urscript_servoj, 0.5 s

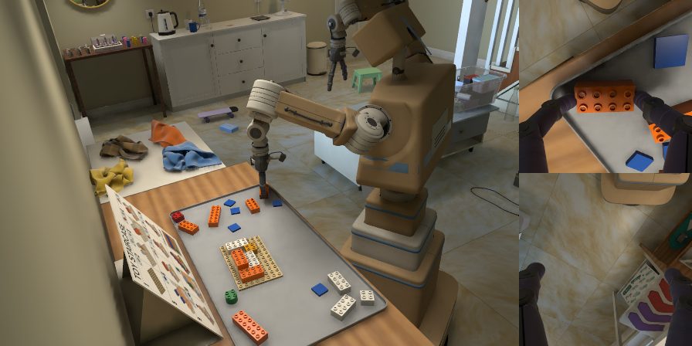R joints 154 22 -115 100 -84 53 69, 349 -214 272, 0 0 -100, 0 100 0, 126, tips 0 -74 146, 0 74 147. L joints -52 146 43 110 -56 17 104, 394 298 28, 0 0 -100, -56 83 0, 60, tips 0 38 146, 0 -38 146. Torso joints 353. Base. Camera -360 1306 814, 53 -69 -50, -82 -57 -8
servoj([2.6887, 0.3825, -2.0034, 1.7494, -1.4615, 0.9284, 1.2009]) # right
rq_move(0) # right
set_thumb([0.000, -0.074, 0.146]) # right
set_index([0.000, 0.074, 0.147]) # right
servoj([-0.9038, 2.5526, 0.7566, 1.9237, -0.9821, 0.2998, 1.8168]) # left
rq_move(134) # left
set_thumb([0.000, 0.038, 0.146]) # left
set_index([0.000, -0.038, 0.146]) # left
set_torso([0.353])
set_base([0.000, 0.000, 0.0000])

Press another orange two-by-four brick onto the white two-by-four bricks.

servoj([2.6892, 0.3827, -2.0026, 1.7504, -1.4616, 0.9285, 1.2020]) # right
servoj([-0.8397, 2.5259, 0.7543, 1.9473, -1.0120, 0.3412, 1.8078]) # left
rq_move(170) # left
set_thumb([0.000, 0.006, 0.137]) # left
set_index([0.000, 0.005, 0.131]) # left
set_base([0.000, 0.000, -0.0004])
